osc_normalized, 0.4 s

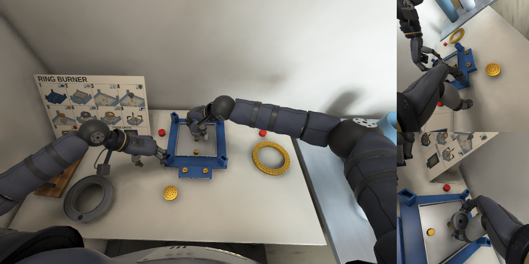R 541 56 103, 0 0 -100, 66 75 0, 49, tips 15 13 124, 24 77 125, 6 78 125, -10 43 56, -22 42 51. L 379 203 100, -1 0 -100, -32 95 0, 58, tips 15 -10 125, 23 -83 126, 6 -83 126, -10 -40 66, -21 -39 59. Base. Head 6 54. Camera 123 8 672, 58 6 -81, 10 -100 0

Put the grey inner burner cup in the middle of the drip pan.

[0.004, 0.008, -0.073, 0.002, -0.013, 0.000, 0.30, 0.000, 0.000, 0.000, 0.000, 0.000, 0.000, 0.000, 0.000, 0.000, 0.000, 0.000, 0.000, 0.000, 0.000, 0.000, 0.000, 0.000, 0.000, 0.000, 0.000, 0.000, -0.21, 0.000, 0.000, 0.000, 0.000, 0.000, 0.000, 0.000, 0.000, 0.000, 0.000, 0.000, 0.000, 0.000, 0.000, 0.000, 0.000, 0.000, 0.000, 0.000, 0.000]
